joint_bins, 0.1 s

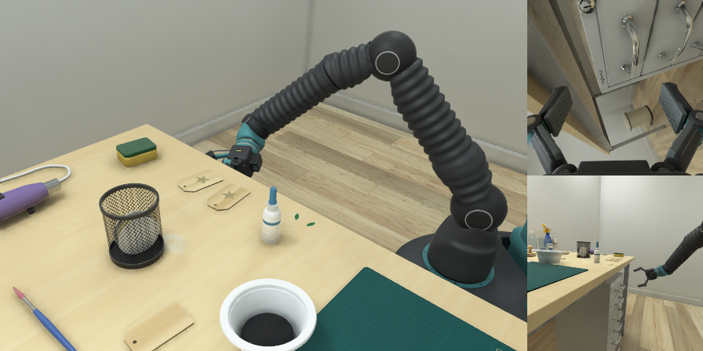R joints 25 34 100 73 82 -34, 651 -29 98, 31 90 -31, -24 -24 -94, 96. Torso joints 138. Camera 639 811 695, -7 -84 -54, -100 6 3

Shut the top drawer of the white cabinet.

done
